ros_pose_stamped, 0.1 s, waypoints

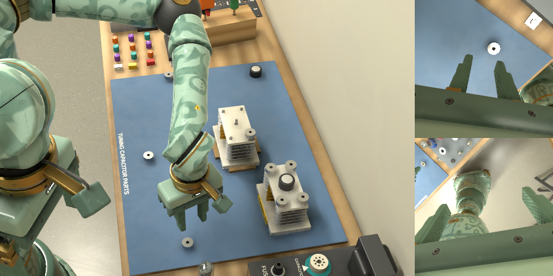R 385 -221 1308, -1 0 -100, 0 -100 0, 110. L 440 97 939, 0 0 -100, -68 -73 0, 35. Base. Camera 663 -512 1864, -20 65 -73, 95 30 0
right_pose: {position: {x: 0.3852, y: -0.2210, z: 1.3078}, orientation: {x: 1.000, y: 0.000, z: -0.003, w: 0.000}}
right_gripper: {position: 0.1100}
left_pose: {position: {x: 0.4398, y: 0.0971, z: 0.9386}, orientation: {x: -0.930, y: 0.368, z: 0.000, w: 0.002}}
left_gripper: {position: 0.0345}
base: {forward: 0.0000, left: 0.0000, turn_left: 0.000}

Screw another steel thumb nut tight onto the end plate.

right_pose: {position: {x: 0.3856, y: -0.2210, z: 1.3084}, orientation: {x: 1.000, y: 0.000, z: -0.001, w: 0.000}}
left_pose: {position: {x: 0.4369, y: 0.0795, z: 0.9171}, orientation: {x: -0.953, y: 0.303, z: 0.000, w: 0.001}}
base: {forward: -0.0001, left: -0.0002, turn_left: -0.001}
